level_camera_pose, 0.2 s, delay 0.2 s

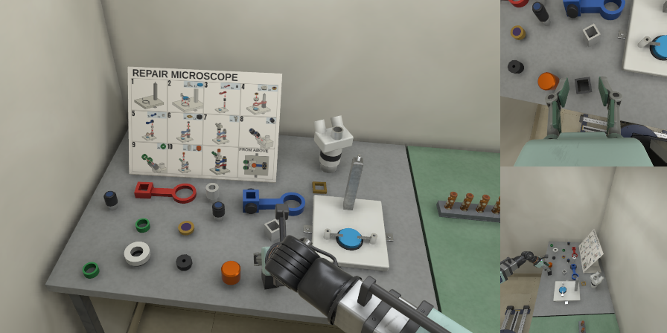R 56 791 579, -8 78 62, 100 3 9, 52. Base. Camera 891, 0 67 74, 100 -1 0
R514698395492578562600503509052 B500500500

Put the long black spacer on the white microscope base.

R513701395491576564599500513052
